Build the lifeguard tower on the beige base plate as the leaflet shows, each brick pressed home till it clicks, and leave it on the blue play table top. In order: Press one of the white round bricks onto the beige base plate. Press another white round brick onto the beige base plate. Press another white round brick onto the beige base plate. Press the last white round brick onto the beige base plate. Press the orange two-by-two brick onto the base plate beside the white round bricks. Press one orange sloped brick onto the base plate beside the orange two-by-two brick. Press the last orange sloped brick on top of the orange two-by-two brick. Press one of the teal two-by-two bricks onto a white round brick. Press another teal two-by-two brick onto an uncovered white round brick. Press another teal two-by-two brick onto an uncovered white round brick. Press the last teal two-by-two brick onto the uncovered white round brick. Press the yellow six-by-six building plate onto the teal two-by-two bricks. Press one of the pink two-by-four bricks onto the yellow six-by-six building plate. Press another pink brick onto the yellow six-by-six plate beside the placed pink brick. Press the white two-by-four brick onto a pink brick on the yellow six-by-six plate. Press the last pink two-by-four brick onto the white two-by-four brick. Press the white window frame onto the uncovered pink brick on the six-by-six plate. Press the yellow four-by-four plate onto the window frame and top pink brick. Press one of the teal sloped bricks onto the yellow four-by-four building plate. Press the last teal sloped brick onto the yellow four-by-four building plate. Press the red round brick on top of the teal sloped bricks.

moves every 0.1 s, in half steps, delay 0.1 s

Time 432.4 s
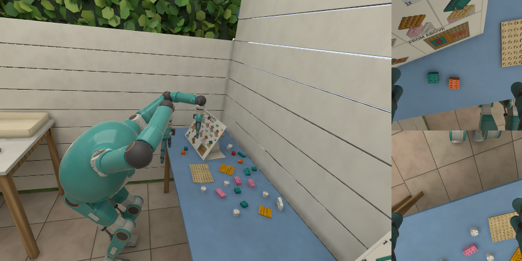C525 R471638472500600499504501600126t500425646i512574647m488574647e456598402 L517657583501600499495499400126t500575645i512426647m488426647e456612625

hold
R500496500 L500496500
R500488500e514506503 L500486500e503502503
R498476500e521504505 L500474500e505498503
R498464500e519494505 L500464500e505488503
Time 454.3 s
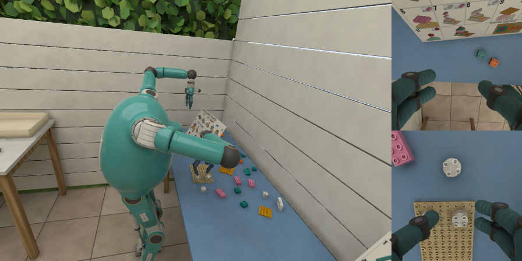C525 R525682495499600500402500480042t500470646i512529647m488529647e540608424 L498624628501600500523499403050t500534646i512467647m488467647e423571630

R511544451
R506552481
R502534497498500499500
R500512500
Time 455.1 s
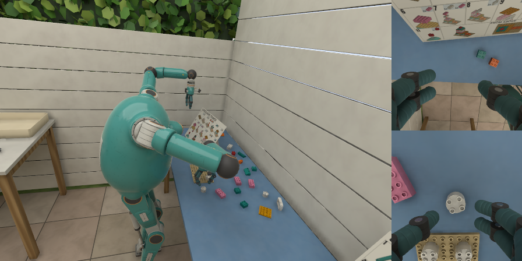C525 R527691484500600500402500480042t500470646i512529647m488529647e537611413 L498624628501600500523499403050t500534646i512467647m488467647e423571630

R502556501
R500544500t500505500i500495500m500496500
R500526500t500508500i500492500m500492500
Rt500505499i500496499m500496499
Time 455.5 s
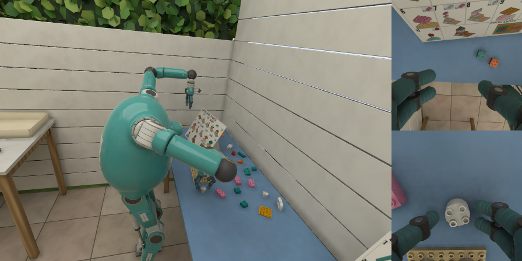C525 R528701485500600500402500480040t500471646i512528647m488528647e536618415 L498624628501600500523499403050t500534646i512467647m488467647e423571630

Rt500503500i500497500m500498500
Rt500505500i500495500m500496500
hold
Rt500501500i500496500m500495500
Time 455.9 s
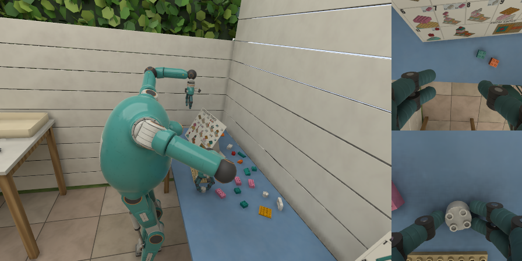C525 R528702485500600500402500480028t500478646i512522647m488523646e536618415 L498624628501600500523499403050t500534646i512467647m488467647e423571630

Rt500505498i500497499m500497499
Rt500511495i500493497m500493497
Rt500516494i500490496m500489496
R500496500
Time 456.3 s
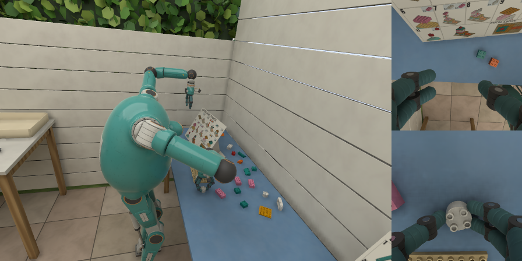C525 R528702485500600500402500480023t500480645i512520646m488522646e536618415 L498624628501600500523499403050t500534646i512467647m488467647e423571630

R500470500500506500500i500490497
R500442500500514500500m500488497
R500428500500532500500e508458490
R497428501500546500500
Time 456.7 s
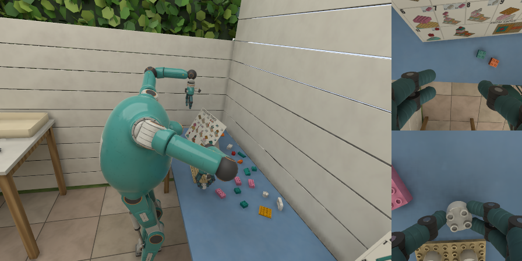C525 R528694485500600500401500487023t500481645i512520646m488521646e536615414 L498624628501600500523499403050t500534646i512467647m488467647e423571630

R499436502500546500500
R499450502499536502500
R500472500499522502500
hold
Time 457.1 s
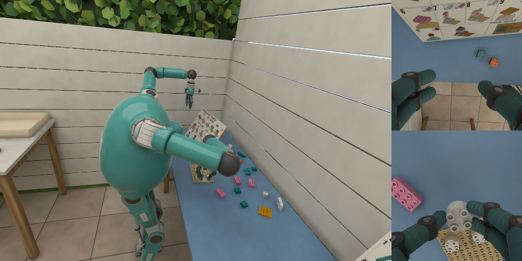C525 R528682485500600500402500518023t500481645i512520646m488521647e537608413 L498624628501600500523499403050t500534646i512467647m488467647e423571630

R500500500
hold
B500500501
B501499508
B504498522
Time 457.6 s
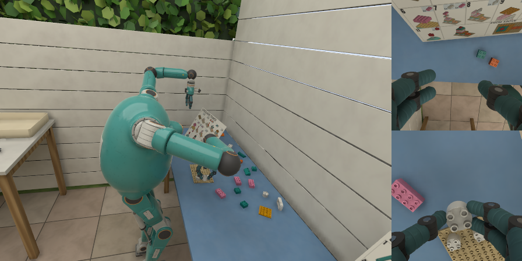C525 R528681485500600500402500519023t500481645i512520646m488521647e537608413 L497624628501600500524499403050t500534646i512467647m488467647e423571630

B506498539
B509497553
B510496563
B511495568
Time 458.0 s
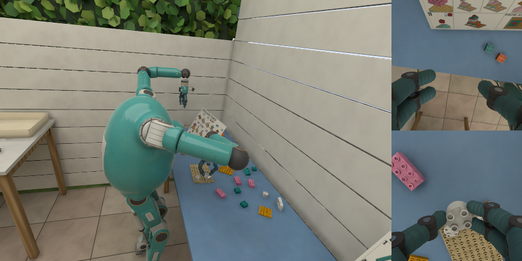C525 R531681496500600500400500506023t500481645i512520646m488521647e548608423 L483624634501600500536499407050t500534646i512467647m488467647e411571627

B512495570
B512496568
B510496563
B508497553
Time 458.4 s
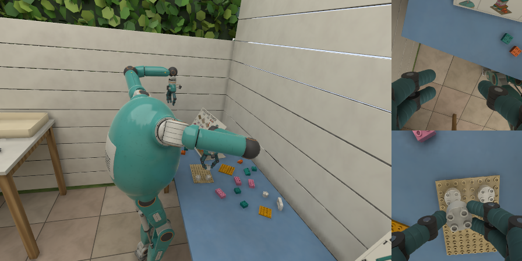C525 R535681513500600500401500486023t500481645i512520646m488521647e566608445 L460624639501600500554499416050t500534646i512467647m488467647e390571617

B506498540
B504498524
hold
hold
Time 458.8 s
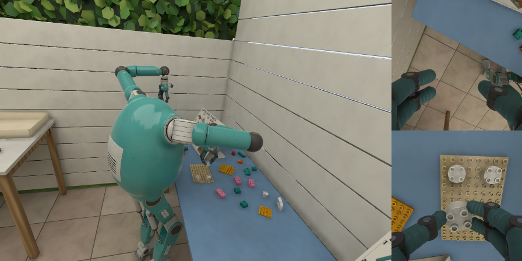C525 R535681523500600500403500475023t500481645i512520646m488521647e574608461 L447624640501600500562499422050t500534646i512467647m488467647e378571609

hold
hold
Rm500487496
hold
hold
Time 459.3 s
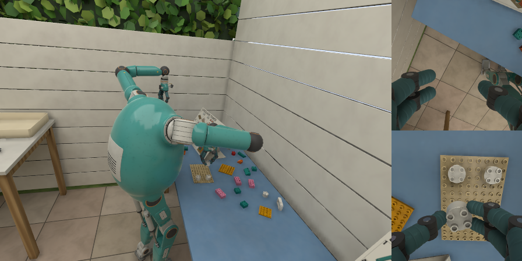C525 R535681522500600500403500476023t500480645i512519646m488521647e574608461 L447624640501600500562499422050t500534646i512467647m488467647e379571609

hold
R496514515500518500500
R495530531500534500500
R495542528500542500500
R498548518500542500500
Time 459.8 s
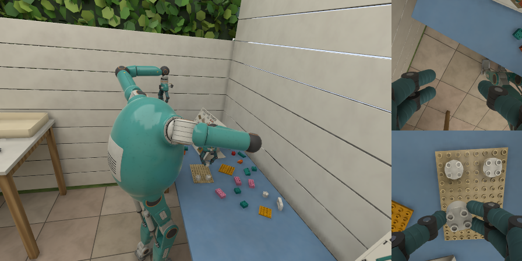C525 R534684525500600500401500488023t500480645i512519646m488521647e573611464 L447624639501600500562500422050t500534646i512467647m488467647e379571609

R500550507500528500500
R498544501
R500526500
R500510500
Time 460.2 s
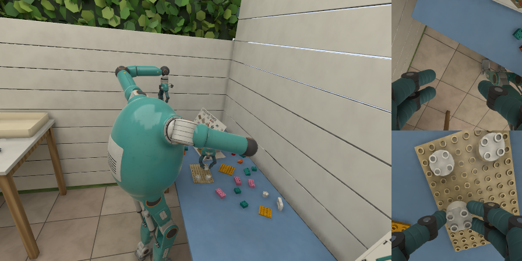C525 R534694528500600499400500508023t500480645i512519646m488521647e571618466 L447624639501600500562500422050t500534646i512467647m488467647e379571609

hold
hold
R503512498504500502500t500516494i500487496m500485494
R505522496505498504500t500517494m500484494
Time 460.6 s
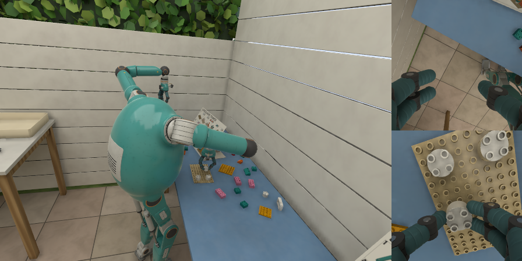C525 R534696528500600500400500508023t500480645i512519646m488521646e571619466 L447624640501600500562499422050t500534646i512467647m488467647e379571609

R505520496
R502512499501498502500t500518493
R500508500
R500508500
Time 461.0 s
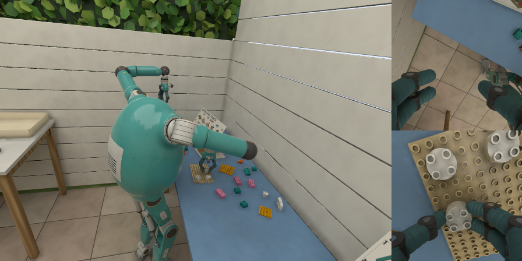C525 R535700527498600502400498507022t500480645i512519646m488521646e571621463 L447624640501600500562499422050t500534646i512467647m488467647e379571609

R500510500
R500514497
R500516497
R500518497
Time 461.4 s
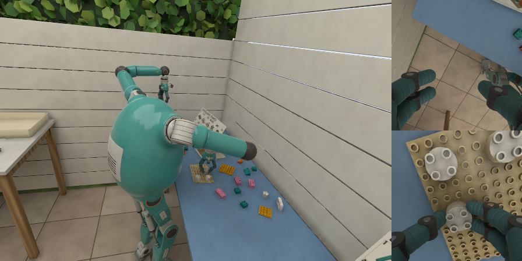C525 R535701527498600502400498507022t500481645i512519646m488521646e571622463 L447624639501600500562499422050t500534646i512467647m488467647e379571609

R500516497
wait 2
R500506497t500518493i500486495m500486496
R500500500500500500500t500514495i500490497m500489497
R500500500t500505498i500496499m500496499
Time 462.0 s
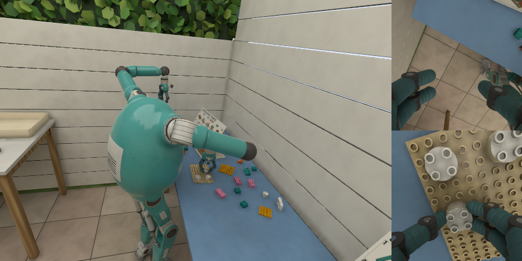C525 R535701527498600502400498506022t500481645i512519646m488521646e571622463 L447624640501600500562499422050t500534646i512467647m488467647e379571610

Rt500499500i500501500m500501500
Rt500498500i500502500m500502500
Rt500497500i500503500m500503500
Rt500496500i500504500m500503500
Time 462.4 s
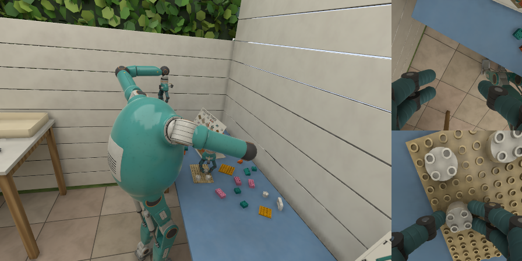C525 R535701527498600503400498506027t500479645i512521646m488524646e571622463 L447624639501600500562499422050t500534646i512467647m488467647e379571609

Rt500492500i500507500m500506500
Rm500504500
hold
Ri500502500
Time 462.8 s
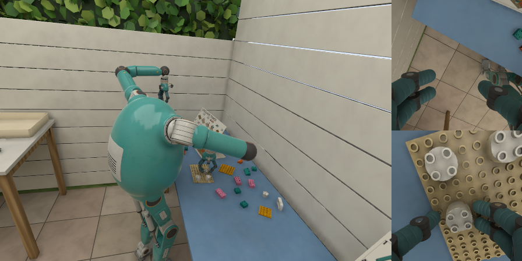C525 R535701527498600503400498506040t500471645i512528647m488529646e571622463 L447624640501600500562499422050t500534646i512467647m488467647e379571609

R500494500
R500466500
R508436497
R538428480500502500500t500500501
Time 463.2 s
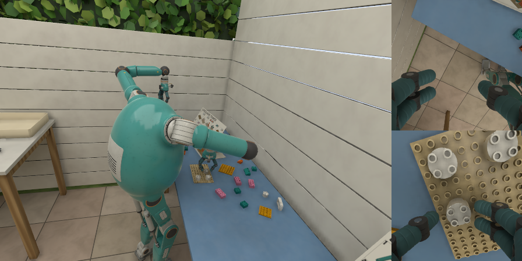C525 R535696527498600503400498506041t500470645i512529647m488529646e571620463 L447624640501600500562499422050t500534646i512467647m488467647e379571609

R569432462
R591446452498502501500
R599458449497504500500
R600466447
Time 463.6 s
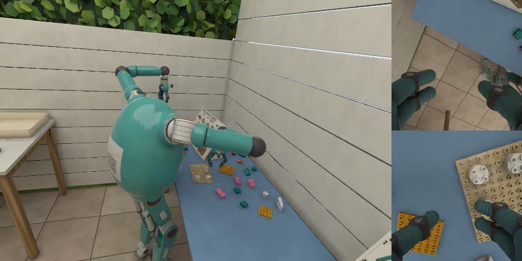C525 R550683519498600502400498508041t500470646i512529647m488529646e575609451 L447624639501600500562499422050t500534646i512467647m488467647e379571609

R601472445499502498500
R604476442499504498500e492460434
R603480441
R602484443499504498500
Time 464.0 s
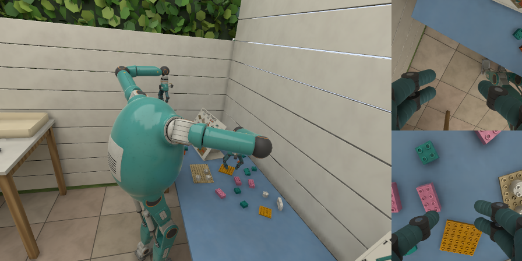C525 R572677507499600502401498511041t500470646i512529647m488529646e574600435 L447624639501600500562499422050t500534646i512467647m488467647e379571609

R604486442
R604492442499502498500
R604498442499502498500
R606510446499504498500
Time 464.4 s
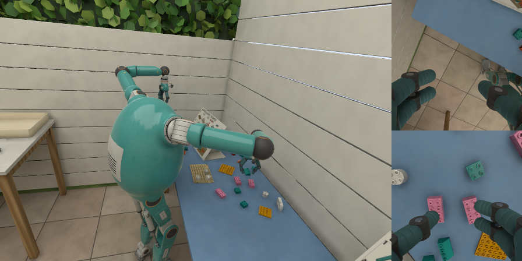C525 R594674495499600501401499513041t500470646i512529647m488529646e571596426 L447624639501600500562499422050t500534646i512467647m488467647e379571609

R604522449499504498500
R594542459499502498500e506522523
R584556469498502497500
R553564481
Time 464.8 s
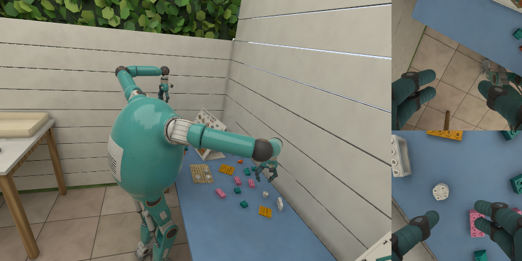C525 R615681484499600501401499515041t500470646i512529647m488529646e572599427 L447624639501600500562499422050t500534646i512467647m488467647e379571609

R525566490499502498500
R508540497
R500516500
hold
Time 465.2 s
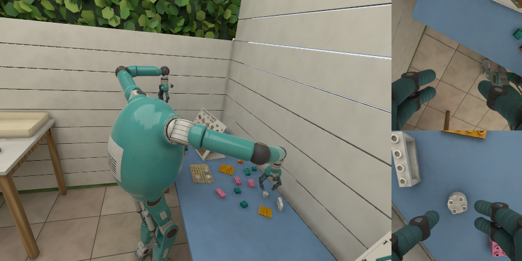C525 R621691482500600500401500516041t500470646i512529647m488529646e572606432 L447624640501600500562499422050t500534646i512467647m488467647e379571609

hold
hold
hold
R500524500
R500548500
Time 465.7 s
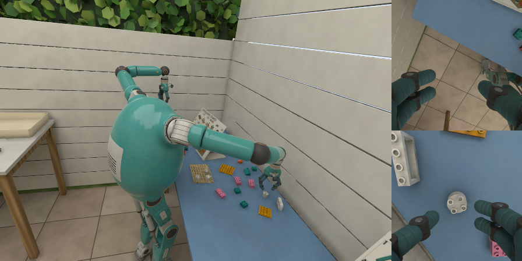C525 R620691483500600500401500516041t500470646i512529647m488529646e572606432 L447624640501600500562499422050t500534646i512467647m488467647e379571609

R497556500
R500542500t500505500i500496500m500496500
R500524500t500511500i500489500m500489500
Rt500505499i500497500m500497500
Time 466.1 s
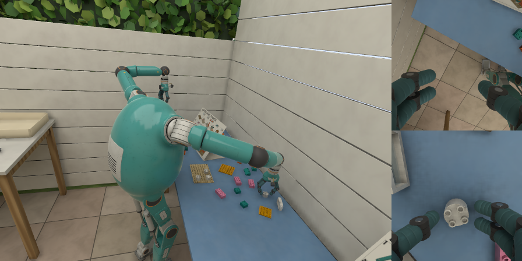C525 R620701482500600500401500516040t500471646i512528647m488528646e572612434 L447624640501600500562499422050t500534646i512467647m488467647e379571609

Rt500503500i500498500m500498500
Rt500502500i500499500m500499500
Rt500509498i500493499m500493499
Rt500514495i500489497m500489497
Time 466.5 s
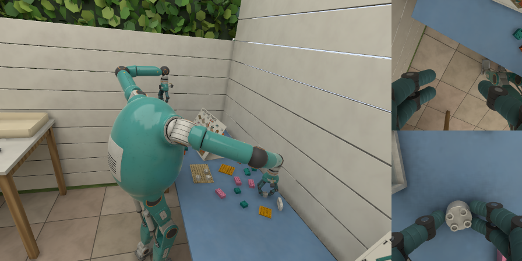C525 R620702483500600500401500516028t500478646i512523647m488523647e572612435 L447624640501600500562499422050t500534646i512467647m488467647e379571609

hold
R500494500t500513495i500490497m500488497
R497466502
R487438507t500510497i500492498m500491498
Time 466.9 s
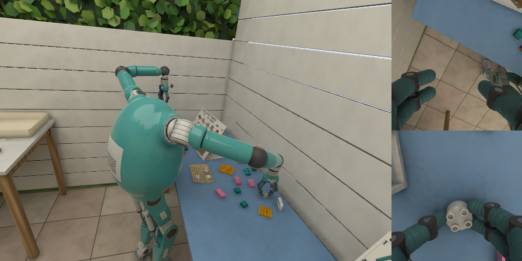C525 R620702483500600500401500516023t500481645i512520646m488522647e572612435 L447624640501600500562499422050t500534646i512467647m488467647e379571609

R455432523m500491497e501450474
R419446539e499454478
R398466547498498501500t500511496m500490497
R392476548t500513495i500491497m500489497
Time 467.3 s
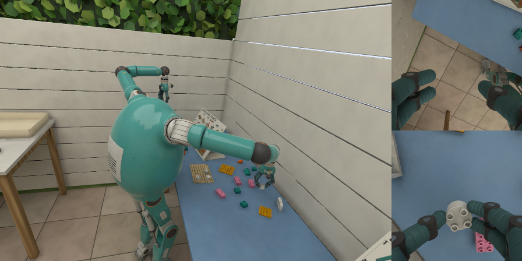C525 R611689487500600500401500516023t500480645i512520646m488521647e572603430 L447624639501600500562499422050t500534646i512467647m488467647e379571609

R386486548500498503500t500514495
R388486546t500515494i500489496m500488496
R388488546501498502500
R388490546t500512495i500491497m500489496
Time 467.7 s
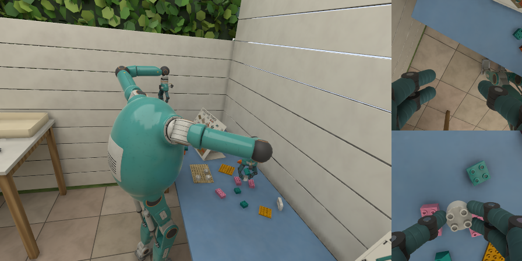C525 R587685497501600500401501515023t500480645i512520646m488521647e572601429 L447624640501600500562499422050t500534646i512467647m488467647e379571609

R387490545t500510497i500493498m500491497e510506537
R387490545500498503500e511508549
R387492545
R387492545
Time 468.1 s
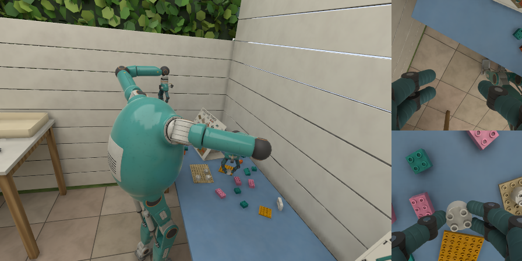C525 R563683507500600500401500513023t500480645i512520646m488521646e574602437 L447624639501600500562500422050t500534646i512467647m488467647e379571609

R388496544
R388498544
R388506544498498501500
R393516543
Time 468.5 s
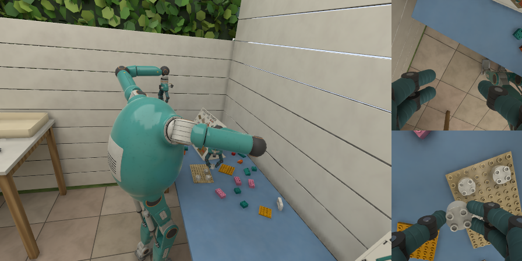C525 R539682517500600500401500513023t500480645i512520646m488521646e574608453 L447624639501600500562500422050t500534646i512467647m488467647e379571609

R411536534501498502500
R434554525
R464562511
R488554504
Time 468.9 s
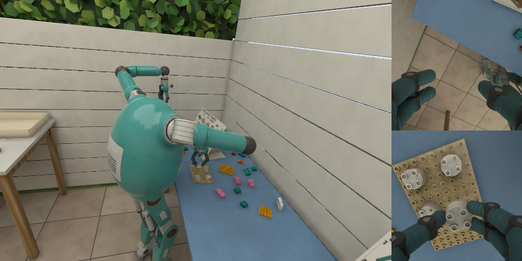C525 R520689524500600500401500512023t500480645i512520646m488521646e570619470 L447624640501600500562500422050t500534646i512467647m488467647e379571609

R500532500
hold
hold
hold
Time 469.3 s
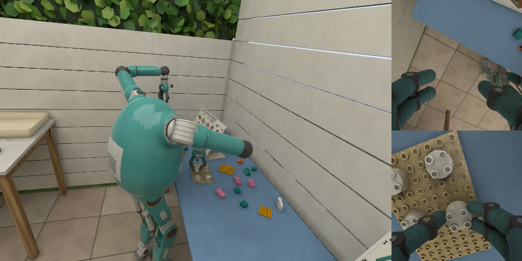C525 R518696525500600500401500512023t500480645i512520646m488521646e568624471 L447624640501600500562499422050t500534646i512467647m488467647e379571609

R502508499500498500500t500513495i500492497m500490497
R504516499500496500500t500514495i500491497m500489497
R503516500
R501510502500498500500
R500508500
